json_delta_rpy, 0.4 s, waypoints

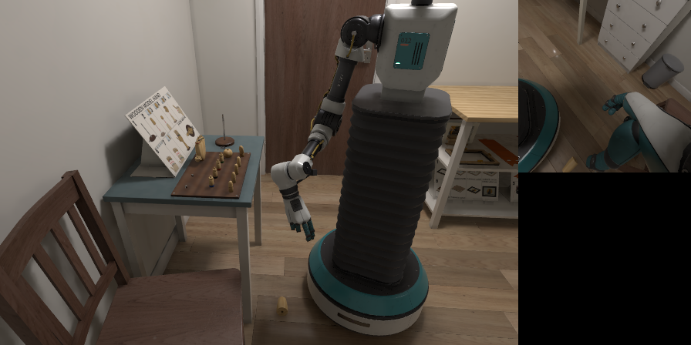R 357 -227 624, -29 4 -95, 71 68 -19, 82, tips 15 -2 124, 24 95 125, 6 95 125, -10 40 66, -21 39 59. Base. Camera 1221 19 1366, -78 -38 -50, -43 90 -2

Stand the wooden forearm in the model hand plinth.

{"arm": {"position": {"x": -66.5, "y": -42.4, "z": -81.3}, "rotation": {"roll": -12.3, "pitch": -4.7, "yaw": 24.5}, "thumb": {"thumb_x": 0.1, "thumb_y": 0.1, "thumb_z": 0.0}, "index": {"index_x": -0.4, "index_y": -0.1, "index_z": -0.3}, "middle": {"middle_x": 0.0, "middle_y": 0.0, "middle_z": -0.1}, "ring": {"ring_x": -0.1, "ring_y": 0.1, "ring_z": -0.6}, "little": {"little_x": -0.6, "little_y": -0.3, "little_z": 0.1}}}
